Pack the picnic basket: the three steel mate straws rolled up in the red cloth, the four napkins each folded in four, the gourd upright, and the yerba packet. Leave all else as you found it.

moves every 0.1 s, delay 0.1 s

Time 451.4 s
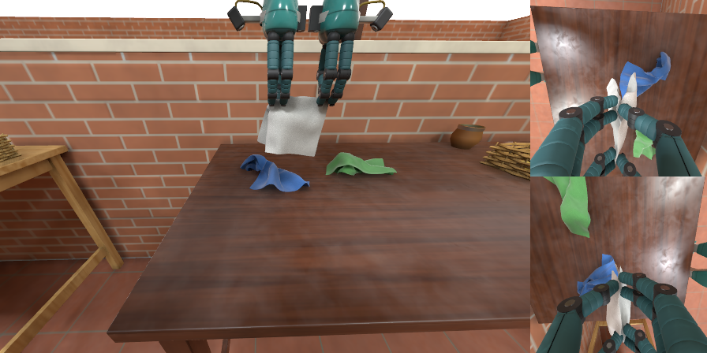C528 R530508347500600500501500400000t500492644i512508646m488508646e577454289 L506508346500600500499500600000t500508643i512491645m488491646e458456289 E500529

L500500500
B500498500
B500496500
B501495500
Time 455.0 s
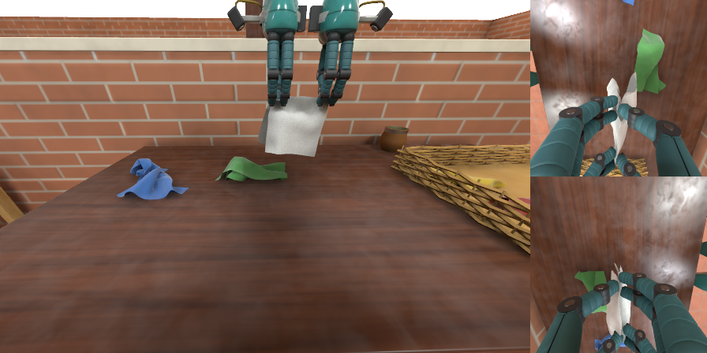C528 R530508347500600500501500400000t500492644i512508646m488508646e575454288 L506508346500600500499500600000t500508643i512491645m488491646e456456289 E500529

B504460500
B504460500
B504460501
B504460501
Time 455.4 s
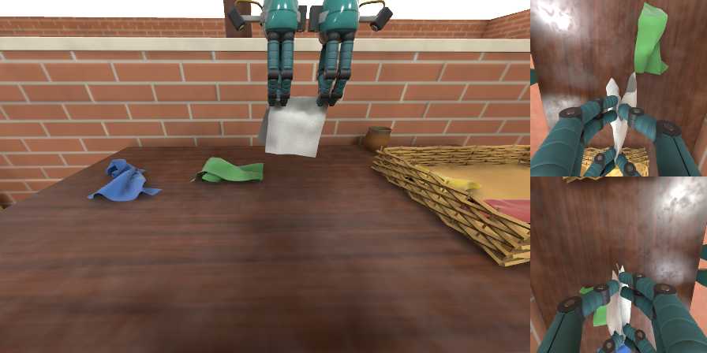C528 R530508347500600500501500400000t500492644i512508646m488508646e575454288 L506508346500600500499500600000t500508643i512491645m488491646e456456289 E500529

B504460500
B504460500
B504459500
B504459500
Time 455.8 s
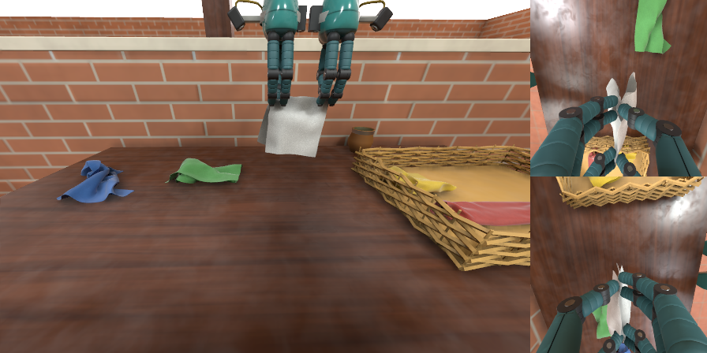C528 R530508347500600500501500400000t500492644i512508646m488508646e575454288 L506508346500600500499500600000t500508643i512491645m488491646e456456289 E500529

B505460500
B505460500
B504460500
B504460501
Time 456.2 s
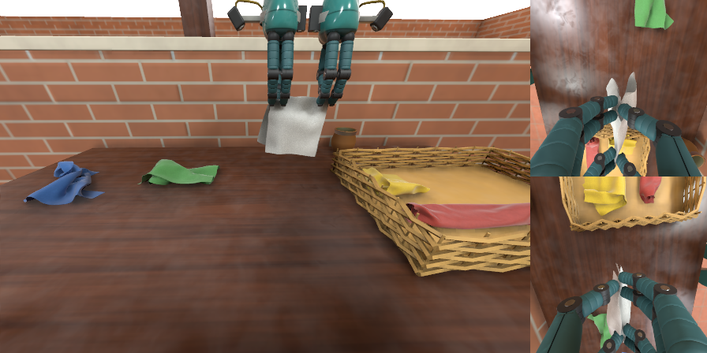C528 R530508347500600500501500400000t500492644i512508646m488508646e575454288 L506508346500600500499500600000t500508643i512491645m488491646e456456289 E500529

B504460501
B504461500
B504461500
B503462500
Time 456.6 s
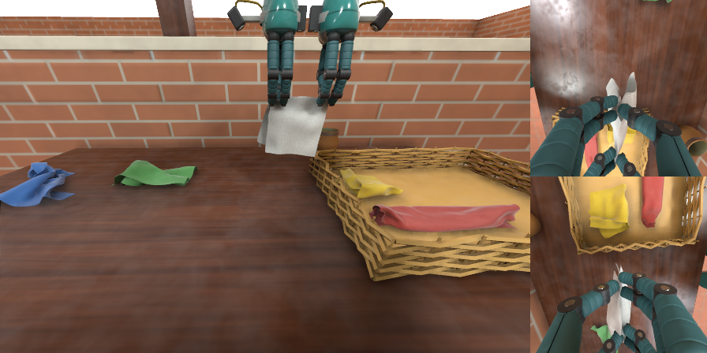C528 R530508347500600500501500400000t500492644i512508646m488508646e575454288 L506508346500600500499500600000t500508643i512491645m488491646e456456289 E500529

B503462500
B504462500
B504463500
B504464500
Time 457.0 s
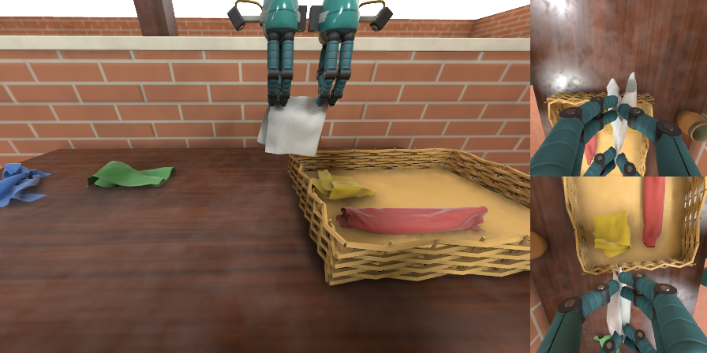C528 R530507347500600500501500400000t500492644i512508646m488508646e575454289 L506508346500600500499500600000t500508643i512491645m488491646e456456289 E500529

B504465500
B503465501
B503466501
B503467500
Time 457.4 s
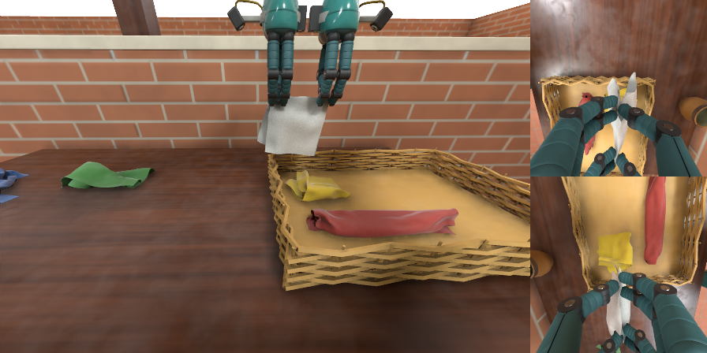C528 R530508347500600500501500400000t500492644i512508646m488508646e575454288 L506508346500600500499500600000t500508643i512491645m488491646e456456289 E500529

B503468500
B503468500
B504469500
B503470500
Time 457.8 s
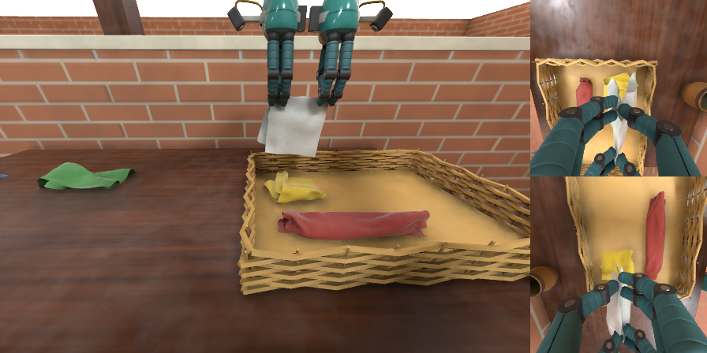C528 R530508347500600500501500400000t500492644i512508646m488508646e575454288 L506508346500600500499500600000t500508643i512491645m488491646e456456289 E500529

B503471500
B503472500
B503474500
B502475500
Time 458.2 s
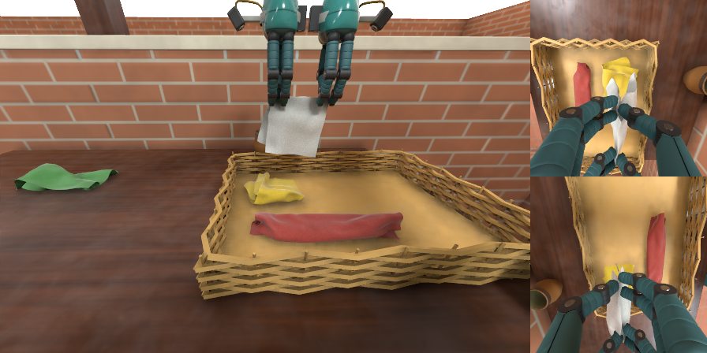C528 R530508347500600500501500400000t500492644i512508646m488508646e576454289 L506508346500600500499500600000t500508643i512491645m488491646e457456289 E500529

B502476500
B502477500
B502479500
B502480500
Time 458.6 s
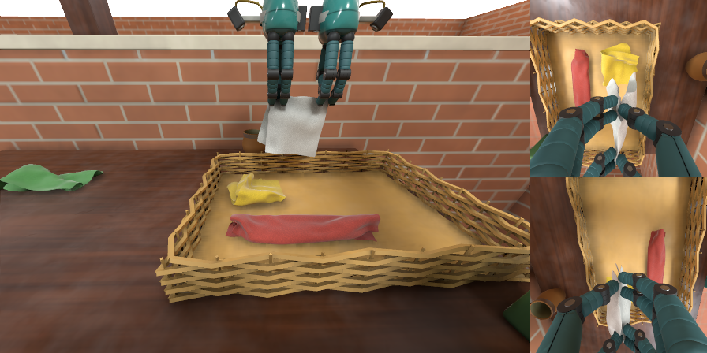C528 R530508347500600500501500400000t500492644i512508646m488508646e576454289 L506508346500600500499500600000t500508643i512491645m488491646e457456289 E500529

B502481501
B502482501
B502483500
B502485500
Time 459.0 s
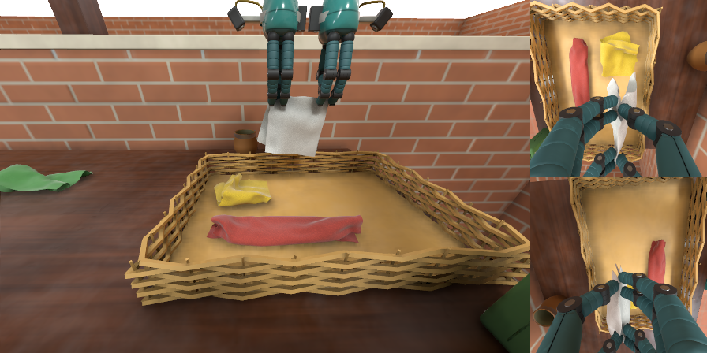C528 R530508347500600500501500400000t500492644i512508646m488508646e576454289 L506508346500600500499500600000t500508643i512491645m488491646e457456289 E500529

B501487500
B501488500
B501489500
B501490500
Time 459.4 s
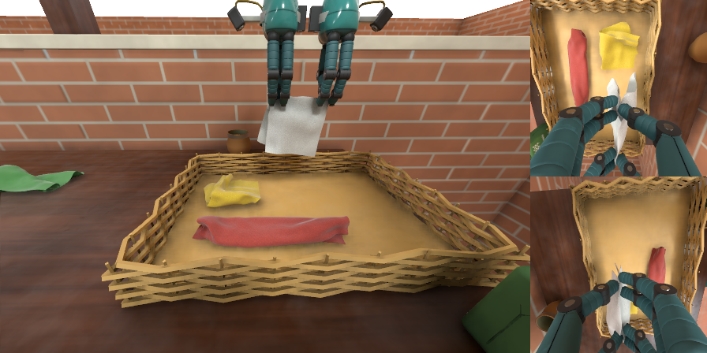C528 R530508347500600500501500400000t500492644i512508646m488508646e577454289 L506508346500600500499500600000t500508643i512491645m488491646e458456289 E500529

B501492500
B501494500
B501495500
B500496500
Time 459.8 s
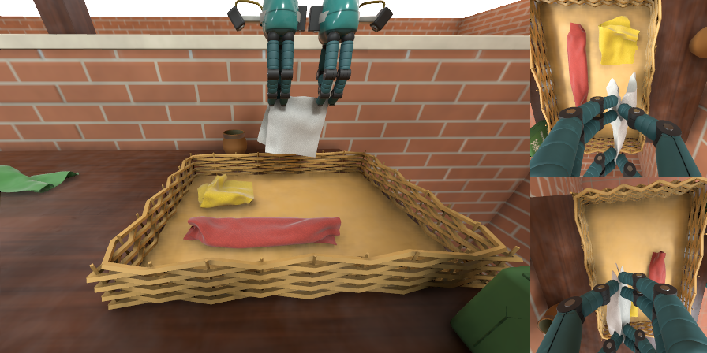C528 R530508347500600500501500400000t500492644i512508646m488508646e577454289 L506508346500600500499500600000t500508643i512491645m488491646e458456289 E500529

hold
hold
B500499500
hold
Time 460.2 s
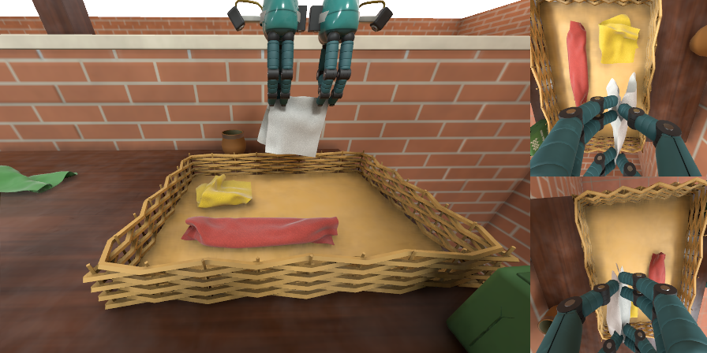C528 R530508347500600500501500400000t500492644i512508646m488508646e577454289 L506508346500600500499500600000t500508643i512491645m488491646e458456289 E500529

B501498500
B501496500
B500495500
B500495500
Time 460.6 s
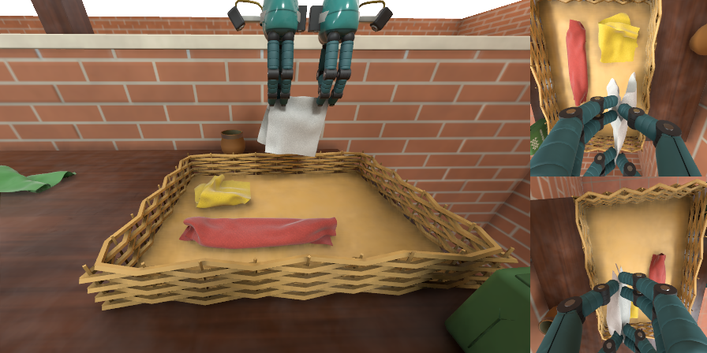C528 R530508347500600500501500400000t500492644i512508646m488508646e577454289 L506508346500600500499500600000t500508643i512491645m488491646e458456289 E500529

B501494500
B501494500
B501493500
B501492500
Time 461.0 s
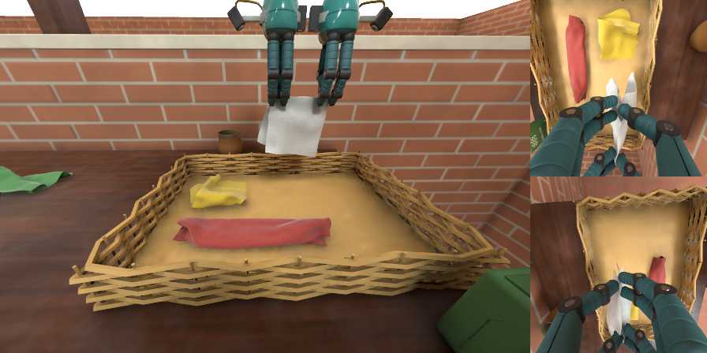C528 R530508347500600500501500400000t500492644i512508646m488508646e577454289 L506508346500600500499500600000t500508643i512491645m488491646e458456289 E500529

B501491500
B501491500
B501491500
B501490500
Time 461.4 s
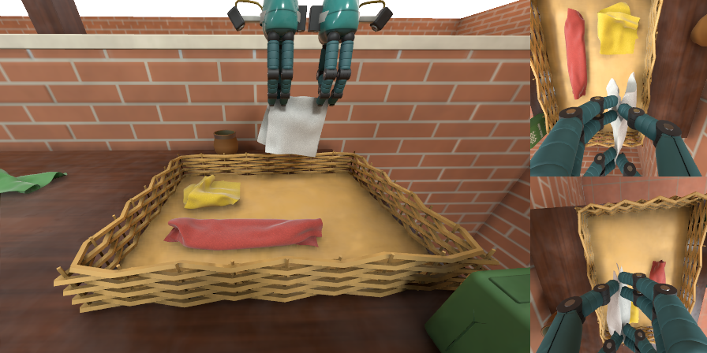C528 R530508347500600500501500400000t500492644i512508646m488508646e577454289 L506508346500600500499500600000t500508643i512491645m488491646e458456289 E500529

B501490500
B501490500
B501489500
B501489500
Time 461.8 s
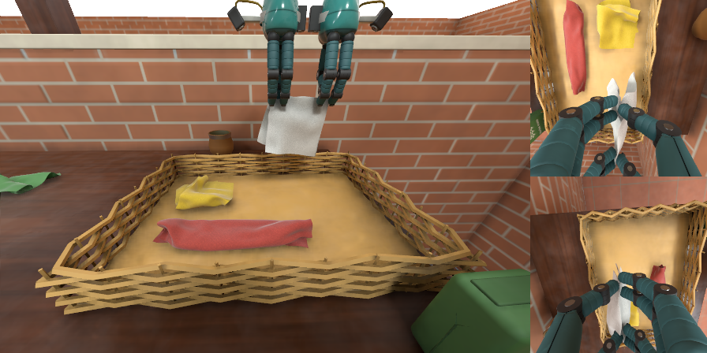C528 R530508347500600500501500400000t500492644i512508646m488508646e577454289 L506508346500600500499500600000t500508643i512491645m488491646e458456289 E500529

B501490500
B501490500
B501490500
B501490500
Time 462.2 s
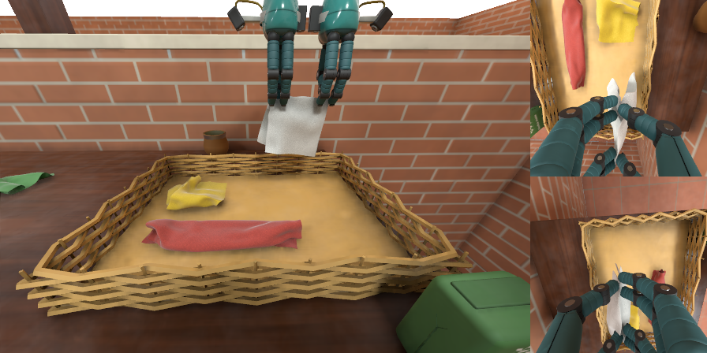C528 R530508347500600500501500400000t500492644i512508646m488508646e577454289 L506508346500600500499500600000t500508643i512491645m488491646e458456289 E500529

B501490500
B501491500
B501491500
B500492500
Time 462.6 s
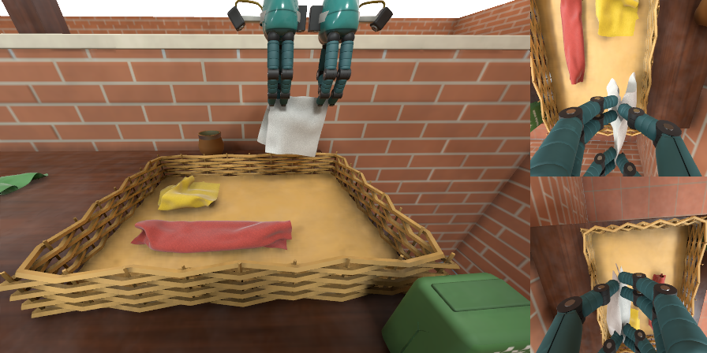C528 R530508347500600500501500400000t500492644i512508646m488508646e577454289 L506508346500600500499500600000t500508643i512491645m488491646e458456289 E500529

B500493500
B501493500
B501494500
B501495500
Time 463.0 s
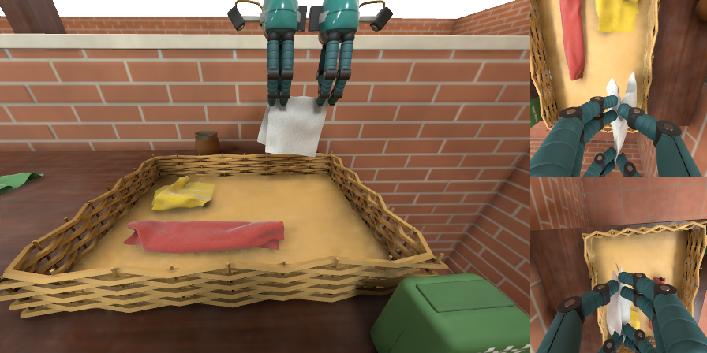C528 R530507347500600500501500400000t500492644i512508646m488508646e577454289 L506508346500600500499500600000t500508643i512491645m488491646e458456289 E500529

B500495500
B500496501
B500497500
hold
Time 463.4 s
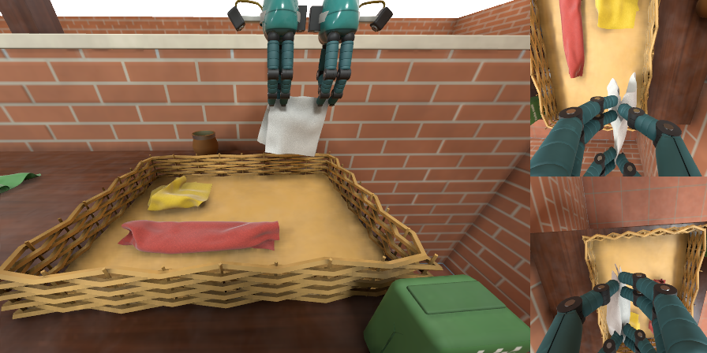C528 R530508347500600500501500400000t500492644i512508646m488508646e577454289 L506508346500600500499500600000t500508643i512491645m488491646e458456290 E500529

hold
hold
hold
hold
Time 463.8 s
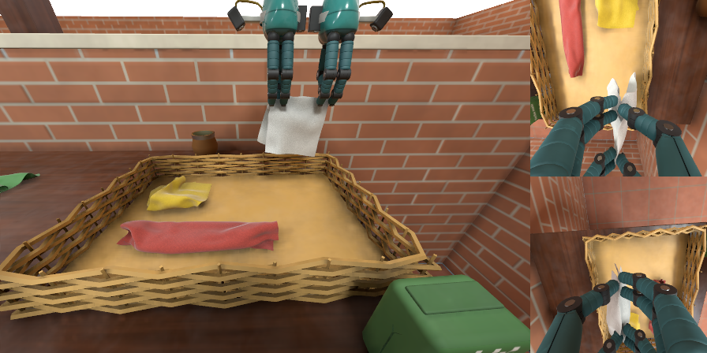C528 R530508347500600500501500400000t500492644i512508646m488508646e577454289 L506508346500600500499500600000t500508643i512491645m488491646e458456289 E500529

hold
hold
hold
hold
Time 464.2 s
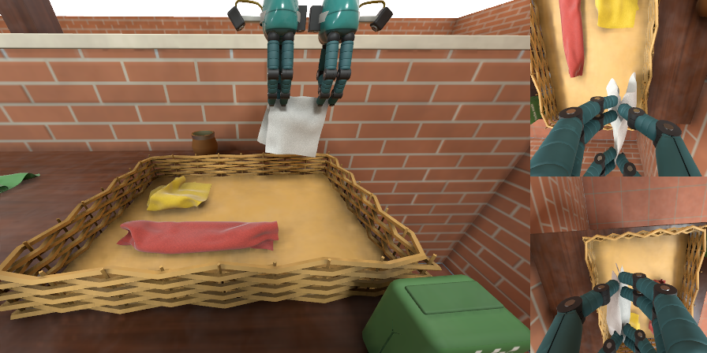C528 R530508347500600500501500400000t500492644i512508646m488508646e577454289 L506508346500600500499500600000t500508643i512491645m488491646e458456289 E500529

hold
hold
hold
hold
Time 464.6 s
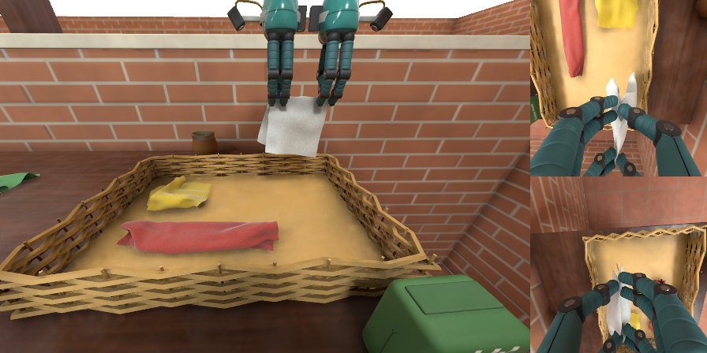C528 R530508347500600500501500400000t500492644i512508646m488508646e577454289 L506508346500600500499500600000t500508643i512491645m488491646e458456289 E500529

hold
hold
hold
hold
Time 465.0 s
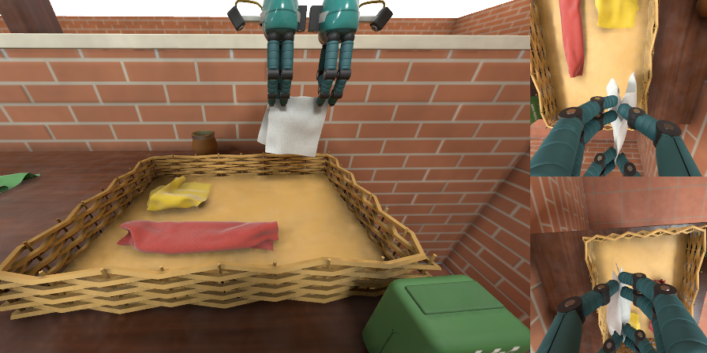C528 R530508347500600500501500400000t500492644i512508646m488508646e577454289 L506508346500600500499500600000t500508643i512491645m488491646e458456289 E500529

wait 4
R502503500 L502503500
R505507500 L505507500
R509512501501500500500 L508512501501500500500
R511515502 L511514502
R511516503501500500500 L511515503501500500500
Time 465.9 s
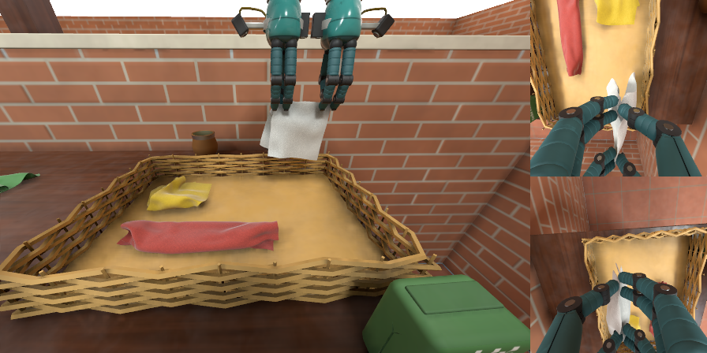C528 R532510347500600501501501400000t500492644i512508646m488508646e579455288 L508511347500600501499499600000t500508643i512491645m488491646e460458289 E500529

R509515504 L510516504
R508516505501499500500 L508516505502500500500
R507517507502499500500 L507516506
R505517508503500500500 L504516508504500500500
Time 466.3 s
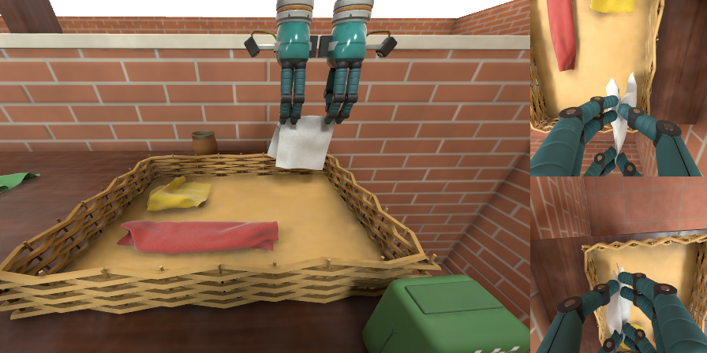C528 R536517349500600502501502400000t500492644i512508646m488508646e582459288 L512518348500600502499498600000t500508643i512492645m488491646e467461287 E500529

R502516509505500501500 L503516510506500500500
R501514511507500500500 L500514512507499500500
R500512513508500500500i500493497 L501512513508500500500
R500510515508500500500 L500511515508500500500
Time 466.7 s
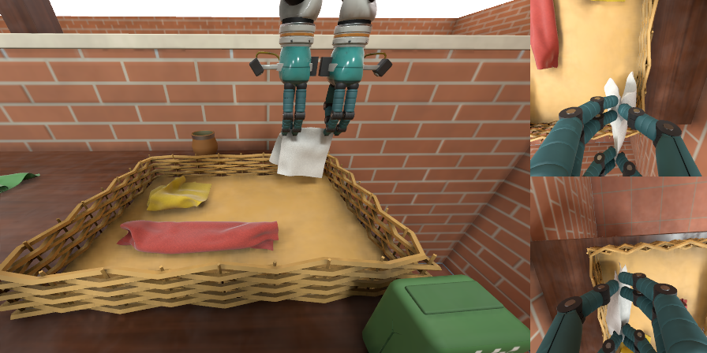C528 R538525353500600509501509400000t500492644i512508645m488508646e583463288 L513525352500600510498490600000t500508643i512492645m488491646e469465287 E500529

R500510515508500500500 L500510515508500499500
R500508512507500500500 L500508513506500500500
R499505508505500500500 L499505509504500500500
R500502505 L500501504503500500500
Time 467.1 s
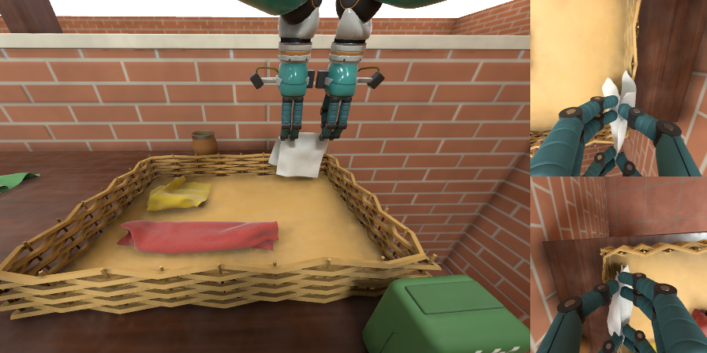C528 R537529359500598521501521402000t500492644i512508645m488508646e583466288 L513529359500598520499480598000t500508643i512492645m488491646e469468287 E500529

hold
L500500500
hold
hold
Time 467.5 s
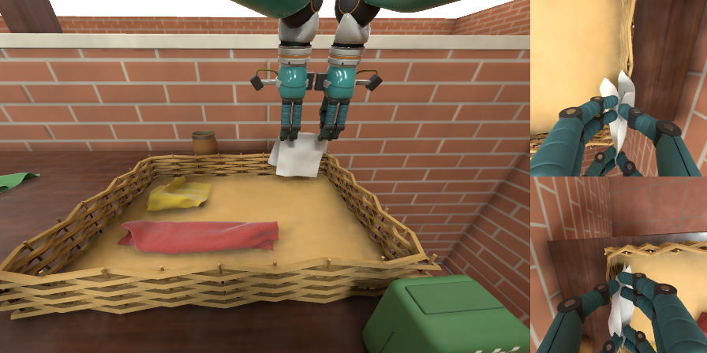C528 R537529361500597523501523403000t500492644i512508645m488508646e583466288 L513529360500597523499477597000t500508643i512492645m488491646e468468287 E500529

hold
hold
hold
hold
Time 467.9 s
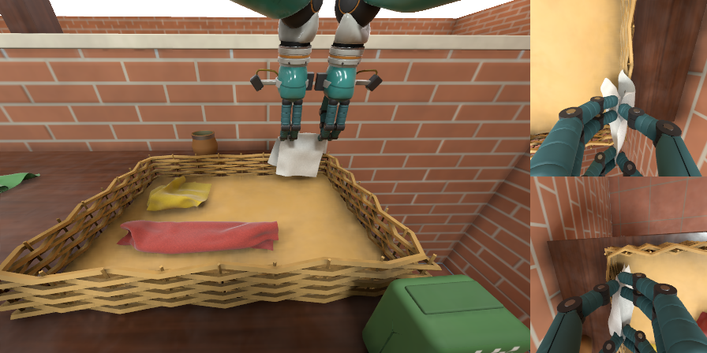C528 R537529361500597523501523403000t500492644i512508645m488508646e583466288 L513529360500597523499477597000t500508643i512492645m488491646e468468287 E500529

hold
hold
hold
R500500499
R500501497502500500500e505496498 L500502498501500500500
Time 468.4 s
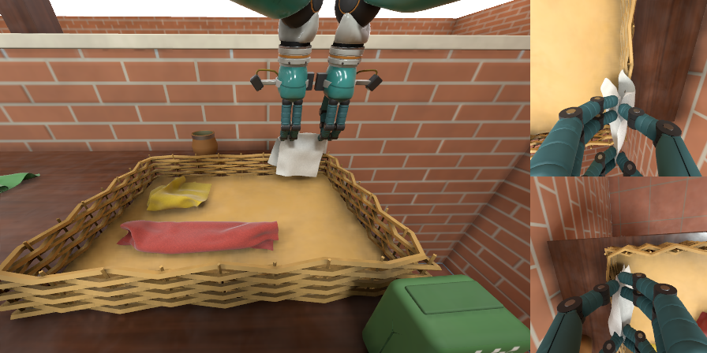C528 R537529361500597523501523403000t500492644i512508645m488508646e583466288 L513529360500597523499477597000t500508643i512492645m488491646e468468287 E500529

R500503493503500500500 L500504493503500500500
R500505489505500500500 L500506488506500500500
R500508485507500501500 L500509485507500500500
R500509484507500501500 L500509485506500500500
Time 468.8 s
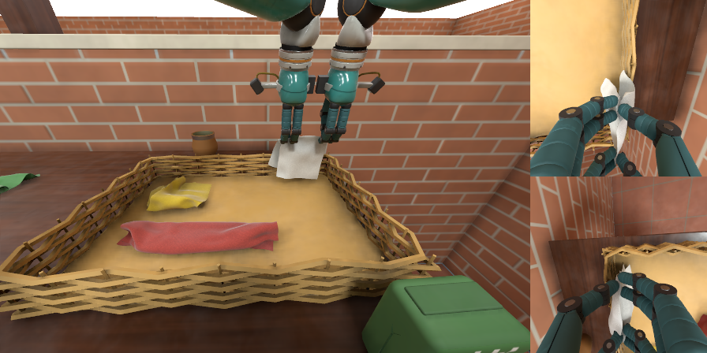C528 R537531358500596527502527404000t500492644i512508645m488508646e587465286 L513531357500596528499472596000t500508643i512492645m488491646e460468289 E500529

R501509484505500500500 L501509485504500500500
R500509485 L500509485503500500500
R500509486501500500500 L500509485
R500509486501500500500 L500509486501500500500
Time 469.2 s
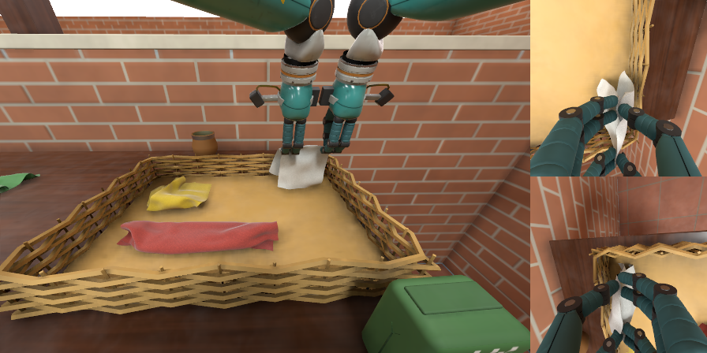C528 R537534351499594535501535406000t500492644i512507645m488508646e594466283 L513535351499594535499465594000t500508643i512492645m488491646e451469291 E500529

R501509487502500500500 L500510486
R500511487 L500510486
R500511487499500500500 L500511487
R501511488 L500511488499500500500
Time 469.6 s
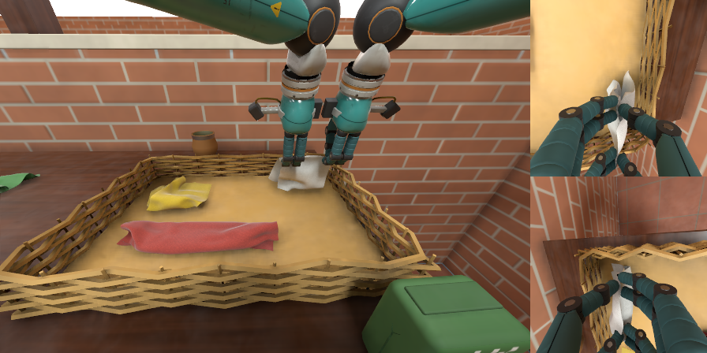C528 R537539345499593537501537407000t500492644i512507645m488508646e598468282 L513539345499593536499464593000t500508643i512492645m488491646e448470291 E500529

R501512488498500500500 L500511488
R500512488 L500512489498500500500
R500512489499500500500 L500513489
R500512489498500500500 L500513489498500500500
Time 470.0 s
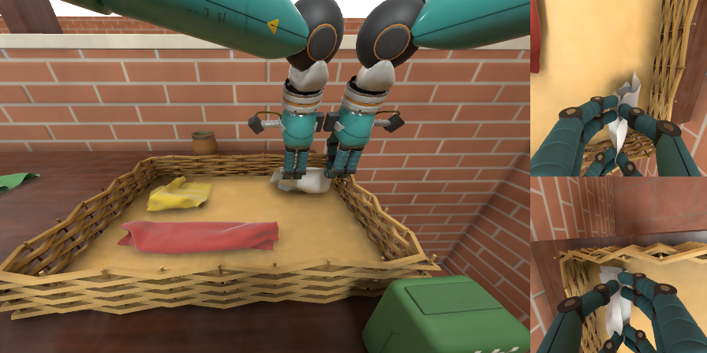C528 R538544340499594535501535406000t500492644i512507645m488508646e600470281 L513544339499594535499465594000t500508643i512492645m488491646e447472291 E500529

R500513490 L500512490498500500500
R500514490497500500500 L501513490497500500500
R500513490497500500500 L501514490497500500500
R500513491497500500500 L500513491497500500500
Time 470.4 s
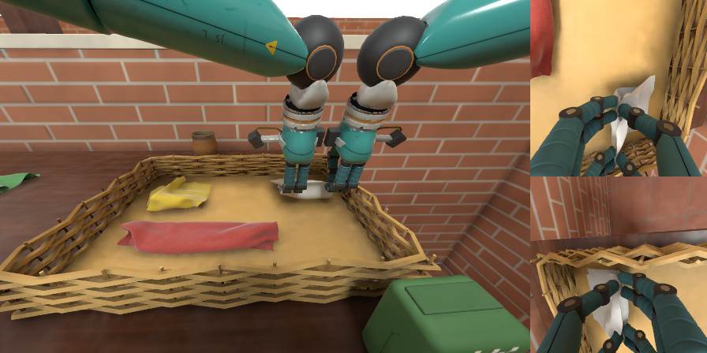C528 R538550335499595532501532405000t500492644i512507645m488508646e600473280 L514550335499595532499468595000t500508643i512492645m488491646e446475291 E500529

R500514491497500500500e499503501 L500513491497500500500
R500511493497500500500 L500511493498500500500
R500507496 L499508495498500500500
R501504498 L499503498
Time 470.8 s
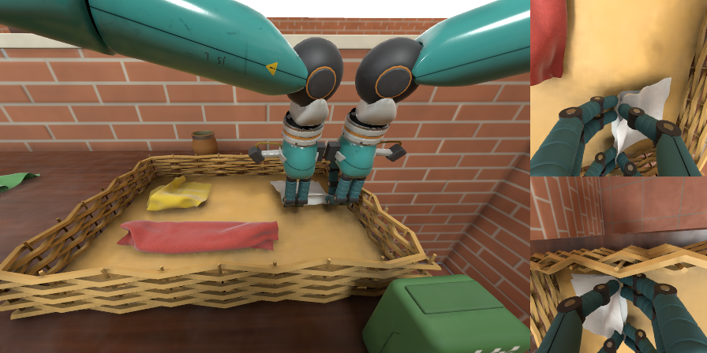C528 R537555331499596528501528404000t500492644i512507645m488508646e600475280 L514555331500596528499472596000t500508643i512492645m488491646e446479291 E500529

hold
R500500500
hold
L500501500
R500502499499500500500 L500502499
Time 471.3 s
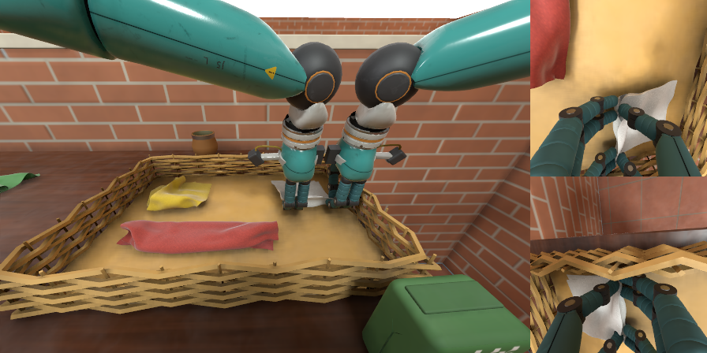C528 R538556330499596527501527404000t500492644i512507645m488508646e600475280 L514556330500596527499473596000t500508643i512492645m488491645e446479291 E500529

R500504498498500500500t500509496 L500503498499500500500
R500504497497500499500t500506498i500495499m500494498 L500503497497500500500
R500502497496500499500t500498500i500502500m500502499 L500503498496500500500
R500501499496500500500t500493502i500507501m500506501 L500502499496501500500t500496498i500504498m500504498
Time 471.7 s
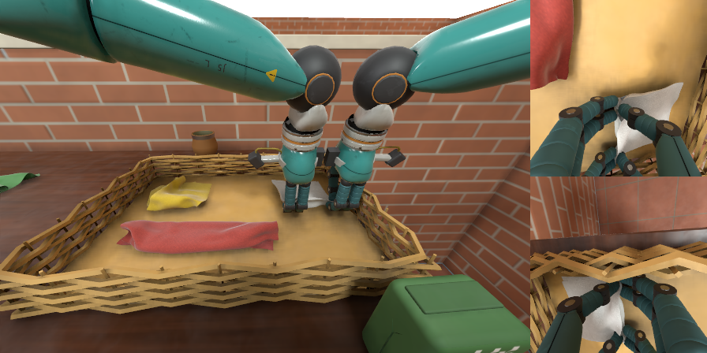C528 R538557329500597524501524403000t500492644i512507646m488508646e600476280 L514557329500597524499476597000t500508643i512492645m488491645e446480290 E500529

R499500500496500500500m500506501 L500500499496500500500t500504501i500497500m500497500
R499498500496500500500t500489501i500510501m500510501 L500498499496500500500t500511502i500490501m500490501
R500497500496500500500t500495500i500504500m500504500 L500498499496500499500t500509503i500492502m500492502
R500497499495500500500t500493500i500507500m500507500 L500497499495500500500t500512502i500490501m500490501
